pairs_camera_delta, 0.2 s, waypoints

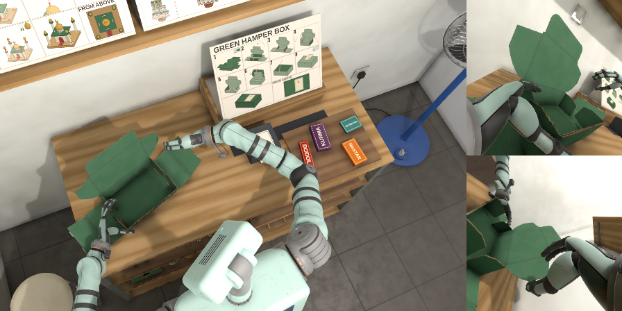R -201 -38 1560, -72 5 69, -67 18 -72, 52, tips 13 7 104, 18 72 105, 4 71 105. L -374 205 1567, 77 -43 46, 56 81 -17, 81, tips 13 25 95, 19 -99 99, 10 -106 95. Base. Camera 1604, 6 -39 -92

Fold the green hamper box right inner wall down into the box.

R: position x=+29 y=-22 z=+20 rotation rx=-3.2 ry=-1.2 rz=-1.1 grip=+1 index index_x=+0 index_y=+1 index_z=+0 middle middle_x=+0 middle_y=+1 middle_z=+0 | L: position x=+0 y=+1 z=+3 rotation rx=-0.9 ry=+1.0 rz=-0.5 thumb thumb_x=-1 thumb_y=-1 thumb_z=+0 index index_x=-1 index_y=+0 index_z=+0 middle middle_x=-7 middle_y=+5 middle_z=+3 | base forward=+0 left=+0 turn_left=+0.0
